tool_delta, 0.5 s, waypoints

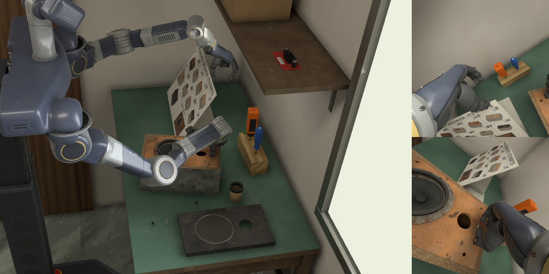R 98 1277 1520, 0 100 3, 3 -3 100, 9, tips 17 30 106, 18 64 108, 6 44 75, -10 40 66, -21 39 59. L 127 1062 1716, 0 100 0, -98 0 -21, 52, tips 15 -13 125, 24 -80 125, 6 -80 126, -10 -40 66, -21 -39 59. Base. Camera 1415, 4 62 78, 100 -6 0

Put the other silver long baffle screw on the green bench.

R500501512499500493501t500500500i499500500m500499500r500500500l500500500 L500500500500500500501t500500500i500500500m500499500r500500500l500500500 B500500500
